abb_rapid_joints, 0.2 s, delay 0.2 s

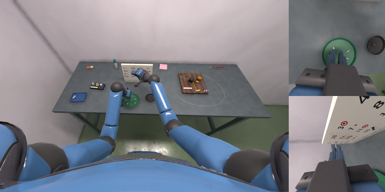R joints -19 27 78 38 -45 32, 708 105 168, 64 68 -36, 0 -47 -89, 4. L joints -6 11 105 6 -95 -5, 560 145 55, 34 -13 -93, -22 -97 6, 14. Torso joints 695. Camera 101 3 759, 55 2 -83, 3 -100 0
T_ROB_R: MoveAbsJ [-19.3,26.9,78.0,37.6,-44.6,32.3], vmax, fine, tool0;
T_ROB_R: g_MoveTo 3.7;
T_ROB_L: MoveAbsJ [-5.9,10.6,104.8,5.6,-94.7,-4.6], vmax, fine, tool0;
T_ROB_L: g_MoveTo 13.7;
Set_torso [695.4];

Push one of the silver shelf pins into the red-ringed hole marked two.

T_ROB_R: MoveAbsJ [-18.9,28.8,75.0,38.5,-44.0,31.0], vmax, fine, tool0;
T_ROB_R: g_MoveTo 0.0;
T_ROB_L: MoveAbsJ [-7.4,6.5,108.2,2.5,-93.9,-6.3], vmax, fine, tool0;
